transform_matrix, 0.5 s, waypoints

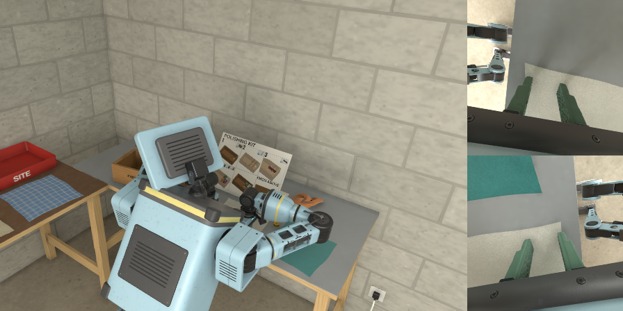R 356 -110 29, 0 0 -100, -100 0 0, 39. L 361 106 26, 0 0 -100, 100 0 0, 39. Base. Camera -798 -701 1137, 76 45 -48, 53 -84 6
right matrix: 0.003 -1.000 0.003 0.356 -1.000 -0.003 -0.001 -0.110 0.001 -0.003 -1.000 0.029; gripper: 0.039
left matrix: -0.001 1.000 0.002 0.361 1.000 0.001 -0.003 0.106 -0.003 0.002 -1.000 0.026; gripper: 0.039
base: 0.000 0.000 0.000

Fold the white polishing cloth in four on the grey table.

right matrix: 0.003 -1.000 0.004 0.356 -1.000 -0.003 -0.001 -0.109 0.001 -0.004 -1.000 0.022
left matrix: 0.000 1.000 0.017 0.357 1.000 0.000 0.006 0.107 0.006 0.017 -1.000 0.019
